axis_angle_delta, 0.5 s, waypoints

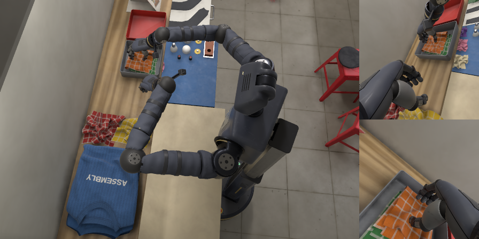R 674 -167 466, 13 5 -99, 92 37 14, 42, tips 15 18 125, 21 75 125, 4 75 125, -13 76 122, -28 78 109. L 475 16 573, 1 3 -100, -92 38 0, 30, tips 15 -24 124, 21 -69 125, 4 -69 125, -13 -70 122, -27 -72 109. Base. Camera 96 566 1784, 16 -36 -92, -90 -44 1

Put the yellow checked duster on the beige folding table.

right position: -1.2 -0.4 3.9; rotation: -0.25 0.53 0.81 2.0; gripper: 3.0; thumb: 0.0 0.9 -0.1; index: 0.0 -0.6 0.0; middle: 0.0 -0.6 0.0; ring: 0.0 -0.6 0.0; little: 0.1 -0.6 0.0
left position: 0.0 0.0 0.0; rotation: 0.52 0.16 0.84 0.1; gripper: 3.0; thumb: 0.0 0.0 0.0; index: 0.0 0.0 0.0; middle: 0.0 0.0 0.0; ring: 0.0 0.0 0.0; little: 0.0 0.0 0.0
base: 0.0 0.0 0.0
